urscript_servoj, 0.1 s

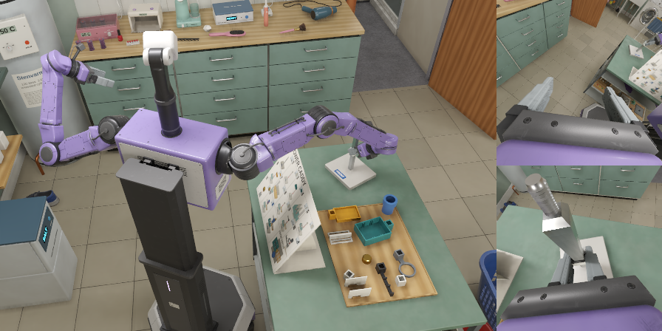R joints 113 40 -24 56 82 -87 78, 543 -541 136, 42 57 -71, 80 -60 0, 25. L joints 146 126 87 121 74 124 -63, 315 452 419, 61 -50 -62, -57 -82 10, 94. Torso joints 832. Base. Camera -881 -658 1419, 65 28 -70, 36 -93 -3
servoj([1.9723, 0.6974, -0.4254, 0.9829, 1.4326, -1.5186, 1.3646]) # right
rq_move(187) # right
servoj([2.5440, 2.2049, 1.5124, 2.1168, 1.2988, 2.1591, -1.0949]) # left
rq_move(0) # left
set_torso([0.832])
set_base([0.000, 0.000, 0.0000])

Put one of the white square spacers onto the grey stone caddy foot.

servoj([1.7433, 0.7264, -0.3029, 0.8480, 1.4758, -1.4875, 1.3188]) # right
rq_move(255) # right
servoj([2.5435, 2.2064, 1.5115, 2.1169, 1.2985, 2.1584, -1.0962]) # left
set_base([0.000, 0.000, 0.0003])
